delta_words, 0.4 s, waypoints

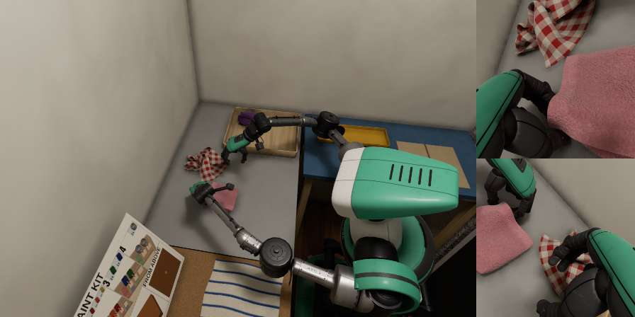R -15 941 861, 0 100 0, -100 0 -5, 45, tips 15 17 124, 23 77 125, 6 77 125, -10 40 66, -22 39 60. L -141 1047 735, 0 100 2, 31 2 -95, 14, tips 15 -34 123, 24 -63 125, 6 -63 124, -10 -42 59, -22 -41 53. Base. Camera 1861, 0 73 68, 100 0 0

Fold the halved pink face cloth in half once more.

R right 0 close 1t500500500i500499500m500500500r500500500l500500500 L right 1 up 2 near 1 tipaway 0 open 3t500502501i500499500m500499501r500501504l500501503
